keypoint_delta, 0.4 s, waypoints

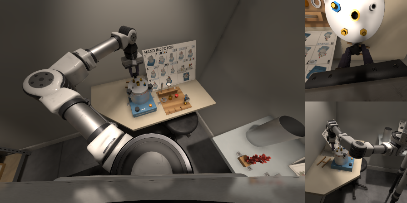R -114 431 516, 0 100 0, -86 0 -51, 30. Base. Head -1 55. Camera 621, 0 82 57, 100 0 0

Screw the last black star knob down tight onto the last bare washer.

R499501501478500466526500532 B500500500 E500500
